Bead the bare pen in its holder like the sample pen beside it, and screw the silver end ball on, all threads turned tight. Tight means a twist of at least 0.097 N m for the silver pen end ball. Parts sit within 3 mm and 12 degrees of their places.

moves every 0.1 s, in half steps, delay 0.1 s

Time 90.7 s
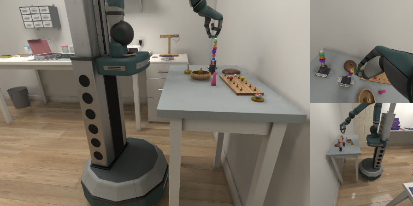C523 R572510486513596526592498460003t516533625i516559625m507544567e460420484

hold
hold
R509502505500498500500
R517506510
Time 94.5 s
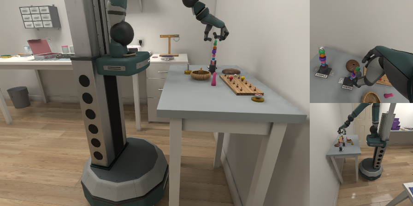C523 R576518488513596526592498462019t517523607i517570607m507543574e468420484

Rt500501500
Rt501503500
hold
Rt500501499i500497499m500500499
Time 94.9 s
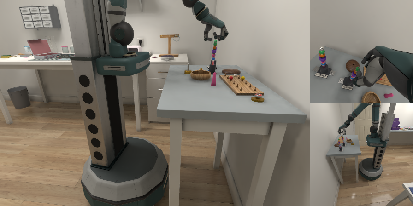C523 R576518488513596526592498462016t517524606i517568607m507543574e468420484

Rt500502500i500499500m499500500
Rt500501500i500498500
R500498498i500501501m500500501
R495492489500502500500t500501500
R491484477500506500500
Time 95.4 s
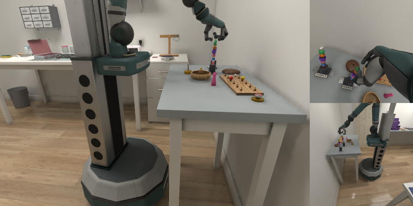C523 R576518487513596526592498461013t517526606i517566608m506543574e468420484

R487480459498508500500
R492484447496508502500
R512510442489500505500
R534542442483492508500
